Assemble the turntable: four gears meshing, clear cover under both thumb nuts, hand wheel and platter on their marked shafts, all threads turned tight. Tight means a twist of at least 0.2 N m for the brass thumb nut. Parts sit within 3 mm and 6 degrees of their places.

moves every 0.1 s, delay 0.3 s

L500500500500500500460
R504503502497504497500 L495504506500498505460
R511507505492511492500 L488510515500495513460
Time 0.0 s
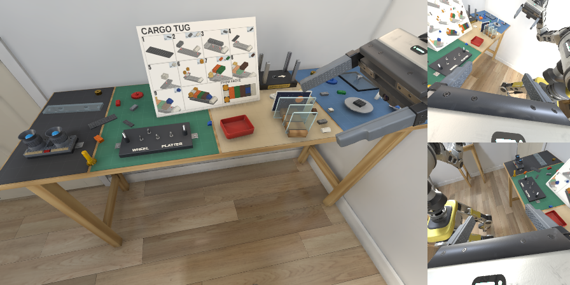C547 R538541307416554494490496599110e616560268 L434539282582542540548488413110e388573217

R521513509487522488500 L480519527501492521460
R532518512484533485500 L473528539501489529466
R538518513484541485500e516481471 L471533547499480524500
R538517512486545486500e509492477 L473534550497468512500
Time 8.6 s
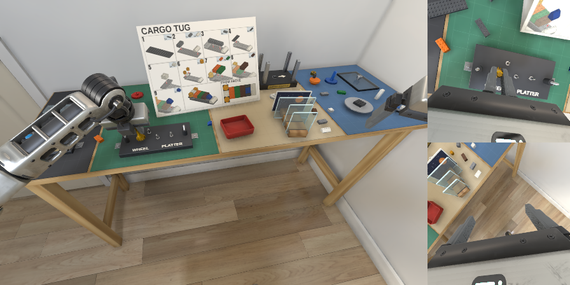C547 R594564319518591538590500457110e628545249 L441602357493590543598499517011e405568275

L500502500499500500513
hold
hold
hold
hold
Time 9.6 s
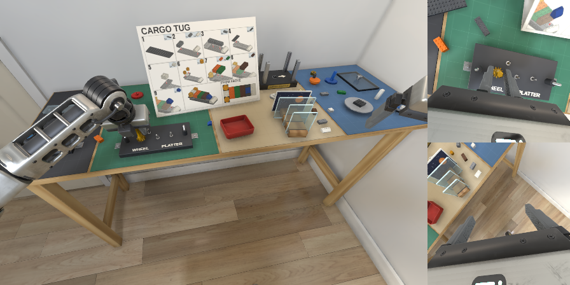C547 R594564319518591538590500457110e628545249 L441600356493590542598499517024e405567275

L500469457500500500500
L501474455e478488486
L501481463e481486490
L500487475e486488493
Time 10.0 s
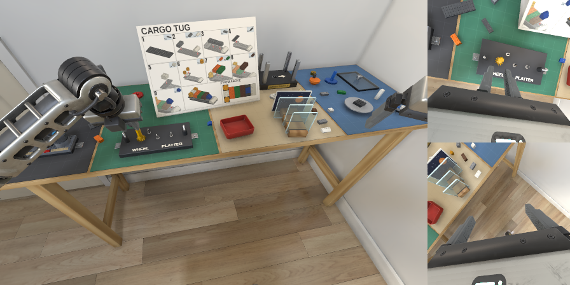C547 R594564319518591538590500457110e628545249 L442586343493590543598499517024e398564272

L500494487e493493497
hold
hold
hold
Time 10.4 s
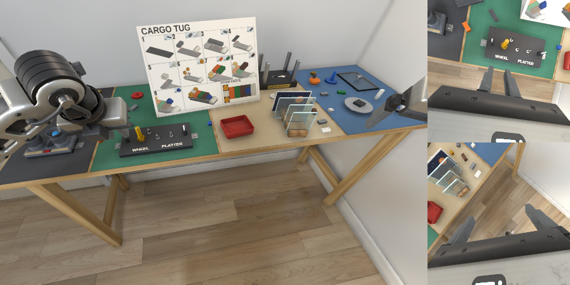C547 R594564319518591538590500457110e628545249 L442580332493590543598499517024e392559269

B503500496
B512500484
B525499467
R501501501 L501501502 B537498452
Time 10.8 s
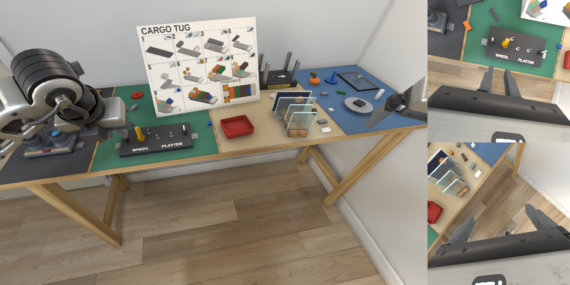C547 R594564319518591538590500457110e628545249 L442580332493590543598499517024e392559269

L502501502 B545498442
R501501500 B549498436
R501501500500501500500 B549497435
B546497439
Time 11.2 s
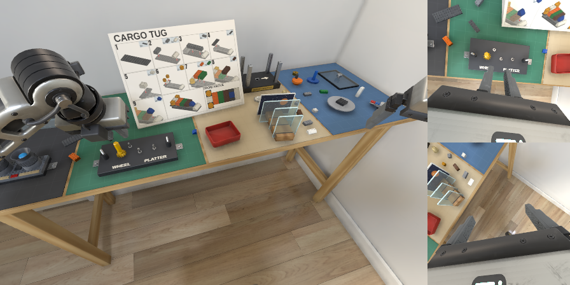C547 R595564318518591538590500457110e628546249 L442580332493590543598499517024e392559269

B539498448
R499499499 B529499461
R499499499 B517499478
L499499498 B506500495
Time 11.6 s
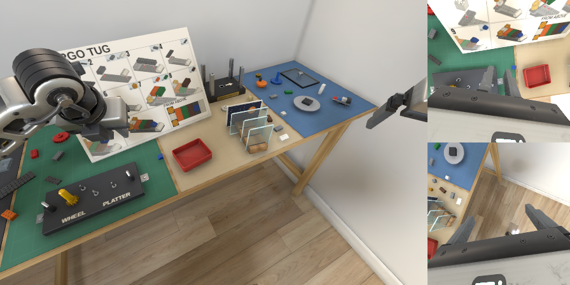C548 R595564318518591538590500456110e628546249 L442580332493590543598499517024e392559269

R499499500 B503500510
B506500522
L499501501 B513500533
R500501501500499500500 B518501544
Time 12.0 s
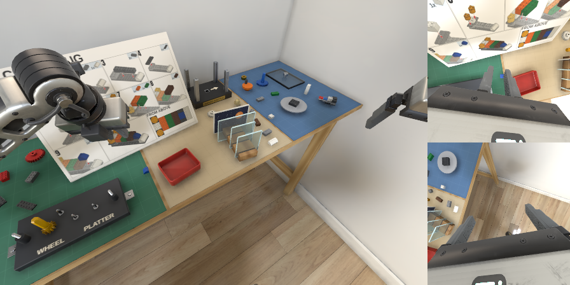C547 R594564319518591538590500456110e628545250 L442580332493590543598499517024e392559269

R499500501 L499501500 B522501554
B525501562
L499500500 B528502568
B529502572
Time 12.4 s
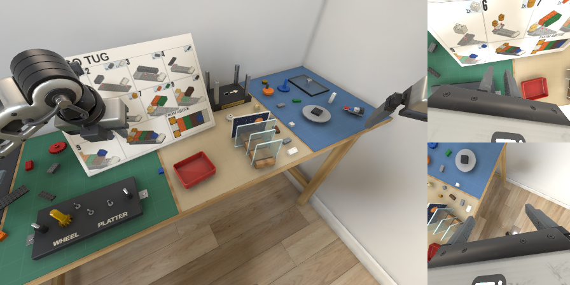C547 R594564319518591538590500457110e628545249 L442580331493590543598499517024e392559269

R499500501 B529502574
B529502574
B529502572
B527502568
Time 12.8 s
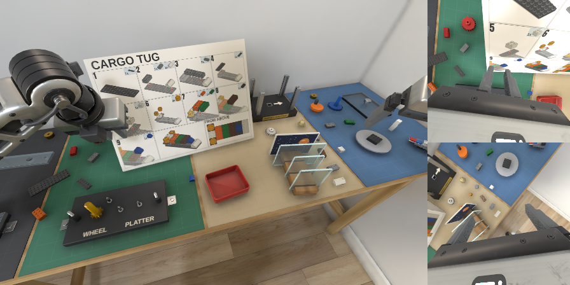C547 R594564319518591538590500457110e628545249 L442580331493590543598499517024e392559268

B525502562
B522501555
B518500546
R501500499500500500500 B513500535
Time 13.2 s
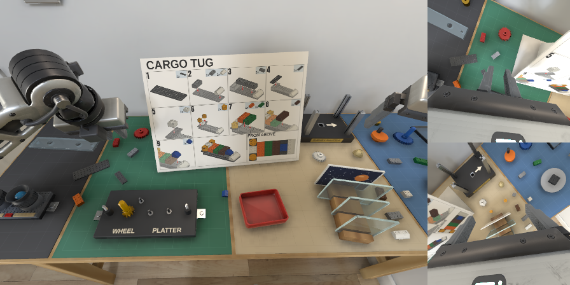C547 R594564319518591538590500457110e628544249 L442580331493590543598499517024e392559268

B509501523
L501500500 B504501510
R501500499
L502499500
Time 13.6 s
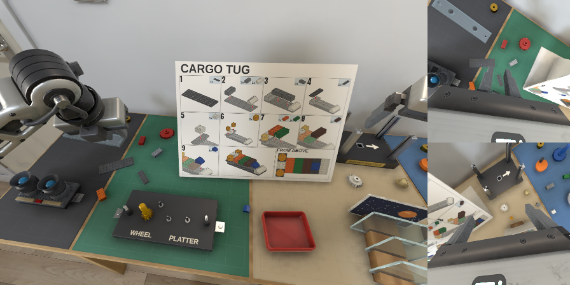C547 R594564319518591538590500457110e628545249 L442580331493590543598499517024e392559268

L501499500
hold
hold
hold
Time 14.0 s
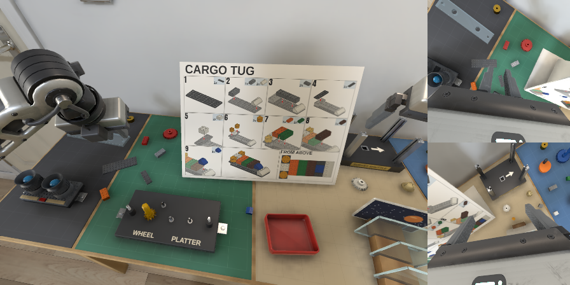C547 R595564319518591538590500457110e628545249 L442580332493590543598499517024e392559269

L506503509500504500515
L513508520499509500500
L521512532499516500500
L527515541499521501500
L529517545499521501500
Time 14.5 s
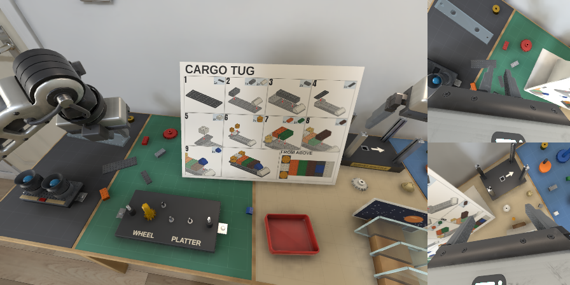C547 R595564319518591538590500457110e628545249 L444581334495590543599499513039e395559271

L528517544500519500500
L523516535501515500500
L516516525501511500500
L509516515500506500500
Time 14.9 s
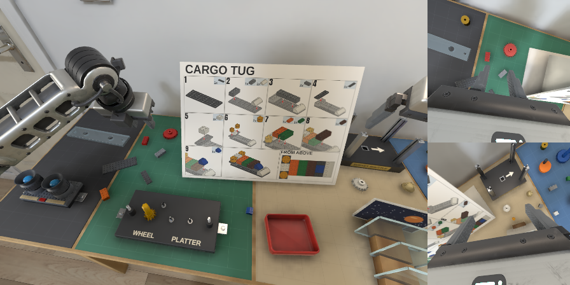C547 R595564319518591538590500457110e628545249 L455588352507591540599500484039e406559282

L504517508
L501511504
hold
L500500500
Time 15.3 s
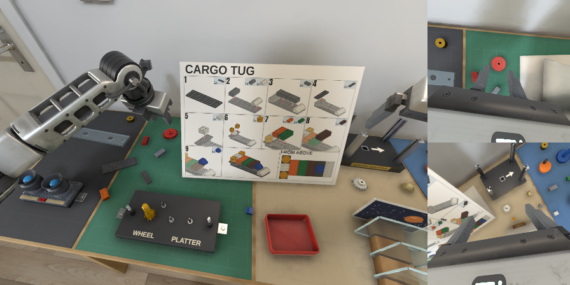C547 R595564319518591538590500457110e628545249 L461595362512591539596500470039e412560285

hold
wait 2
L502507504
L503516507
L504522508501500499500
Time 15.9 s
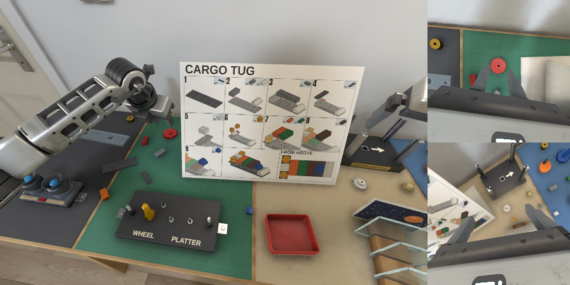C547 R595564319518591538590500457110e628545249 L461597363512591539596500470039e412561285

L504522508
L502520505
L501515503
L501508501
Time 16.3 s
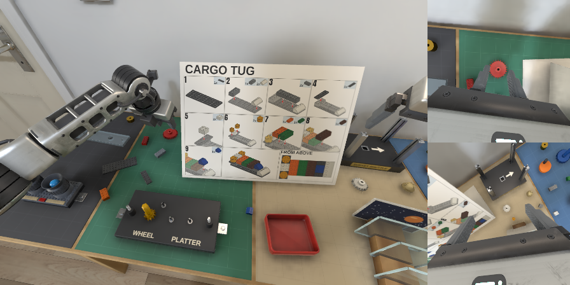C547 R595564319518591538590500457110e628545249 L463604366513591540596500470039e415563285

hold
hold
hold
L499500500500500500461
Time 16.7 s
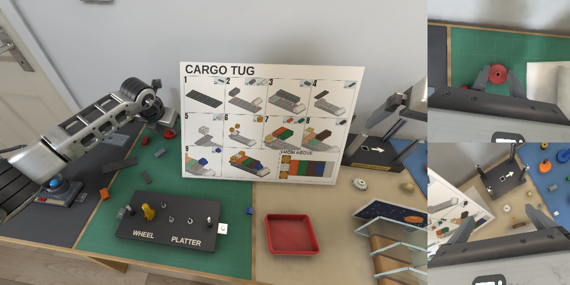C547 R595564319518591538590500457110e628545249 L463610367513591540596500471039e416564285

hold
L500500500
hold
hold
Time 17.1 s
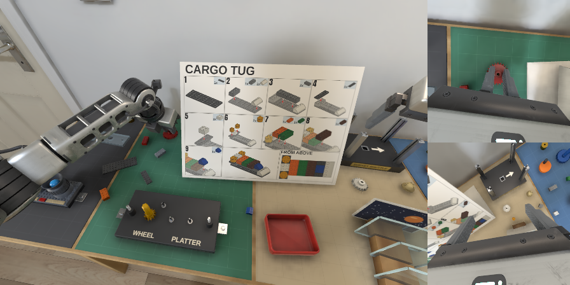C547 R595564319518591538590500457110e628545249 L463610367513591540596500470013e416564285

hold
L499488499
L496477497500498500500
L487479492500486500500
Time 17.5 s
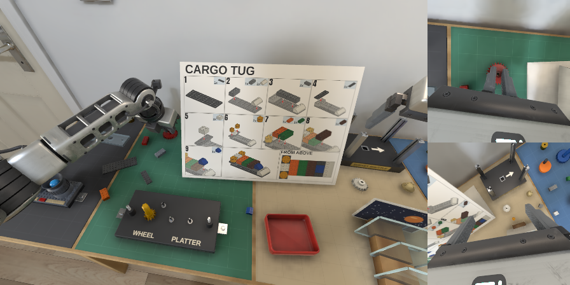C547 R595564319518591538590500457110e628545249 L463610367513591540596500471013e416564285

L478487487499474500500
L472492482499466500500
L471493478499464501500
L475492468499469501500
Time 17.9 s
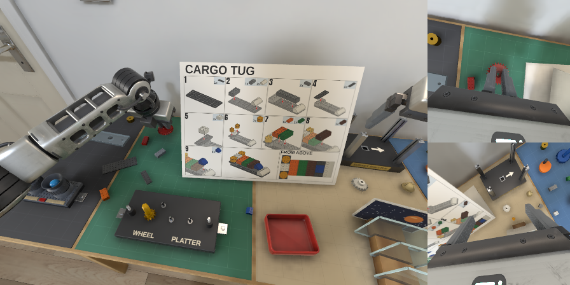C547 R595564319518591538590500457110e628545249 L458602363504591541600499491013e412563284

L479489459499479500500
L487486450499498500500e467495477
L495485443499515500500
L502484439499522500500
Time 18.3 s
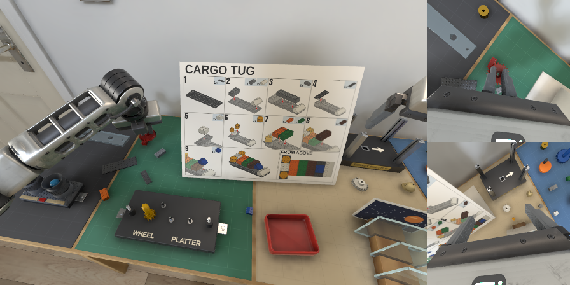C547 R595564319518591538590500457110e628545249 L447598349486591539594500535013e406565278

L507484440499524500500
L512487447499529500500
L516490454499535500500
L519493462499538499500
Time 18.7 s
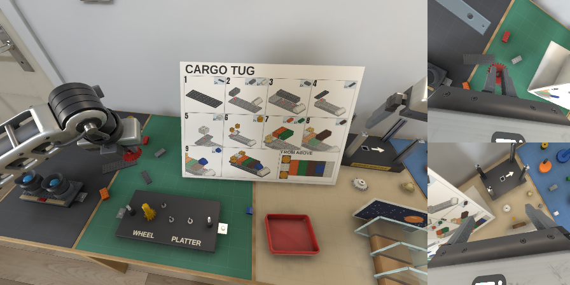C547 R595564319518591538590500457110e628545249 L447590324497591541600500508013e390561264

L521495468499539499500
L521496472500540499500
L519497476500538499500
L516499481500531499500
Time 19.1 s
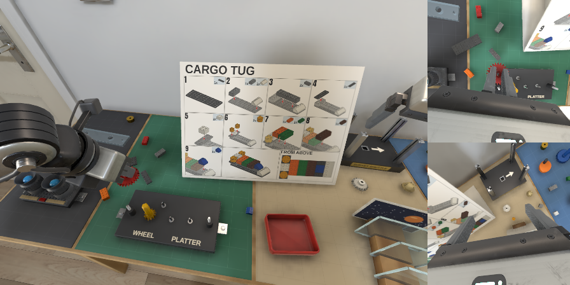C547 R595564319518591538590500457110e628545249 L455587307519591536589500455013e382555255

L513502485501523500500
L509508489500513500500
L506513493
L502510497
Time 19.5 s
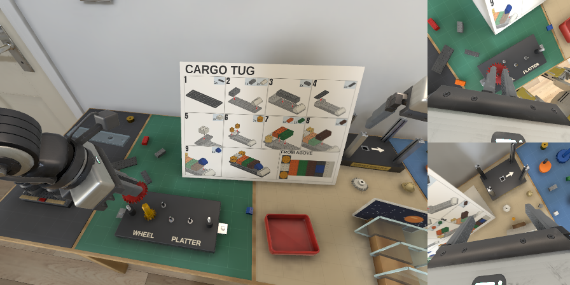C547 R595564319518591538590500457110e628545249 L462586298534591524558500419013e381554253

hold
L500500500500500500500
L500500500
hold
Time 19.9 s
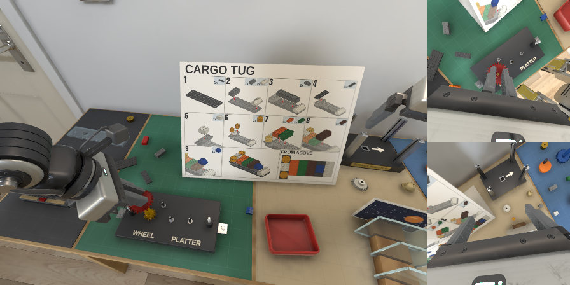C547 R595564319518591538590500457110e628545249 L463590296535591522555499416013e381555252

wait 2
L510501506
L520504512501499500500
L520512512
L513519509
L506522504
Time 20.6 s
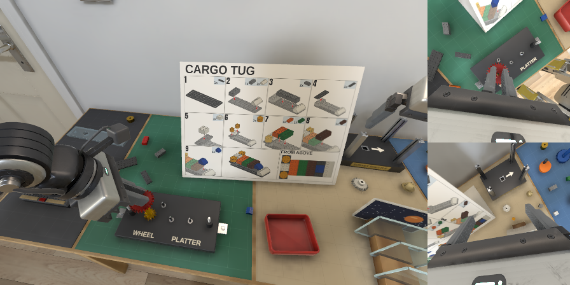C547 R595564319518591538590500457110e628545249 L466590298535591523555499417013e385559257

L502521501
L500517500
L500514500
L499514499
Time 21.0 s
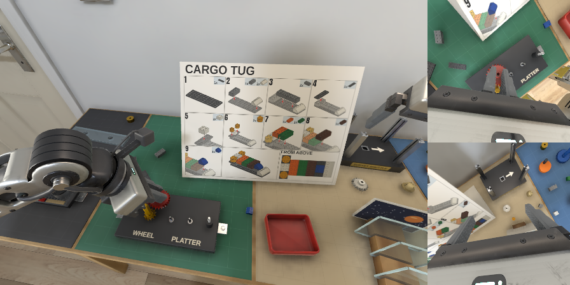C547 R595564319518591538590500457110e628545249 L471599301535591523556500417013e388564257

L499513499
L499507500
hold
hold
